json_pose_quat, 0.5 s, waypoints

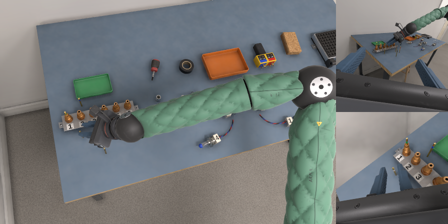R 844 -242 102, 68 33 -65, 44 -90 1, 24. L 755 178 245, 19 -98 -7, -98 -18 -5, 110. Camera 524 -105 998, 15 -38 -91, -79 -60 12
{"right": {"position": [0.844, -0.242, 0.102], "rotation": [0.091, -0.886, -0.205, -0.407], "gripper": 0.024}, "left": {"position": [0.755, 0.178, 0.245], "rotation": [0.420, 0.551, -0.482, 0.537], "gripper": 0.110}}

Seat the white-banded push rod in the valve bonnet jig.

{"right": {"position": [0.859, -0.235, 0.076], "gripper": 0.020}, "left": {"position": [0.755, 0.178, 0.244]}}
